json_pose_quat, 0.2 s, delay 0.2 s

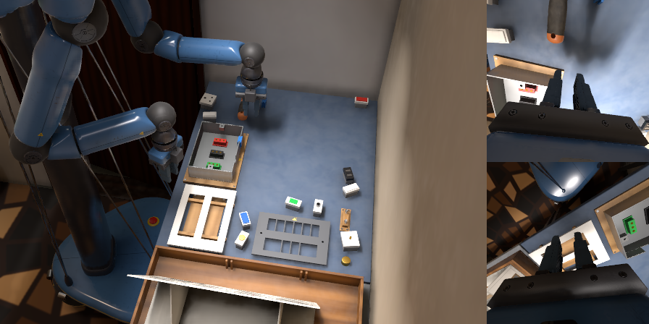R 211 -180 949, 0 0 -100, 58 81 0, 24. L 468 88 915, 0 -1 -100, 98 -20 0, 23. Base. Camera 326 -1262 2214, 6 66 -75, 100 -9 0
{"right": {"position": [0.211, -0.180, 0.949], "rotation": [0.000, 0.307, 0.952, 0.000], "gripper": 0.024}, "left": {"position": [0.468, 0.088, 0.915], "rotation": [0.002, 0.774, 0.633, -0.002], "gripper": 0.023}, "base": [0.000, 0.000, 0.000]}

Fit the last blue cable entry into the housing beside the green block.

{"right": {"position": [0.212, -0.181, 0.948], "rotation": [-0.001, 0.307, 0.952, -0.001]}, "left": {"position": [0.514, 0.179, 0.901], "rotation": [0.000, 0.750, 0.661, -0.002]}}
